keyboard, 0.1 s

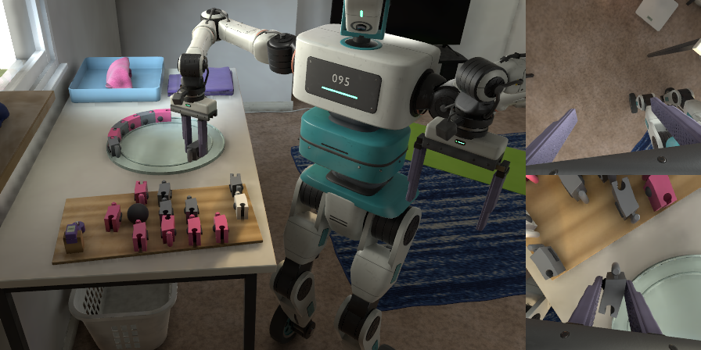R -175 720 1284, 0 100 -1, -88 1 48, 38. L 367 545 774, 0 100 0, -78 0 63, 128. Base. Camera 821, 2 53 85, 100 -3 0

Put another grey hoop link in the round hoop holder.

R> a10 w22 e4 x10
